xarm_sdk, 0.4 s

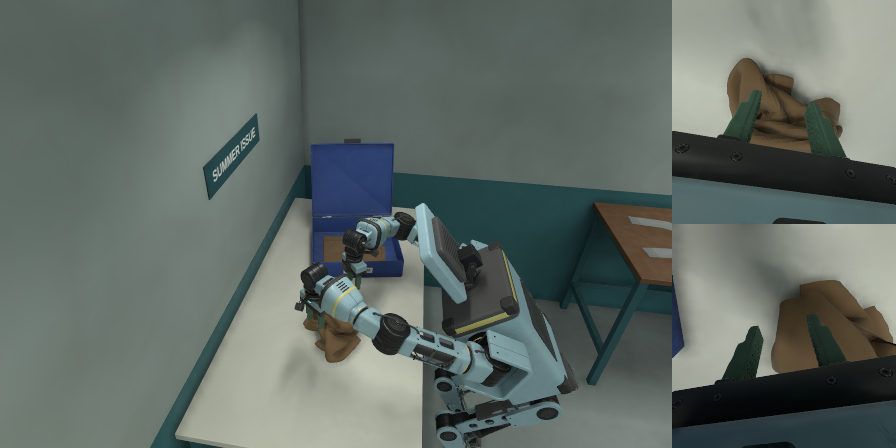R 566 -104 144, -1 0 -100, -61 79 1, 50. L 672 135 155, 1 1 -100, 78 -62 0, 49. Base. Camera 426 1208 1292, 13 -82 -55, -99 -16 1
right.set_servo_cartesian([566.1, -104.0, 144.2, 179.6, -0.5, -142.2])
right.set_gripper_position(386)
left.set_servo_cartesian([672.4, 135.2, 155.3, -180.0, -0.5, 51.5])
left.set_gripper_position(379)
base.move(0.0, 0.0, 0.0)

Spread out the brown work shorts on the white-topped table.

right.set_servo_cartesian([566.1, -104.0, 144.3, 179.6, -0.5, -142.2])
left.set_servo_cartesian([666.0, 127.6, 99.8, -180.0, -0.6, 52.2])
left.set_gripper_position(290)
base.move(0.1, 0.0, 0.0)
